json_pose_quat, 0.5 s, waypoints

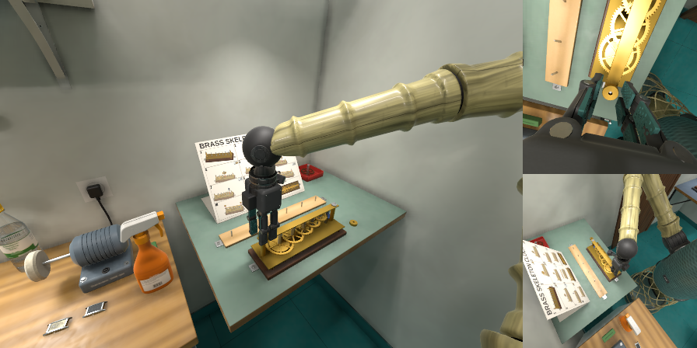R 530 -136 973, 0 0 -100, -95 -32 0, 33. Base. Camera 138 -24 1350, 86 -24 -46, -27 -96 0
{"arm": {"position": [0.530, -0.136, 0.973], "rotation": [0.001, 0.813, -0.582, 0.002], "gripper": 0.033}, "base": [0.000, 0.000, 0.000]}

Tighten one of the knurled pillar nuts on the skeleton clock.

{"arm": {"position": [0.530, -0.136, 0.972], "rotation": [0.000, 0.993, -0.119, 0.002]}}
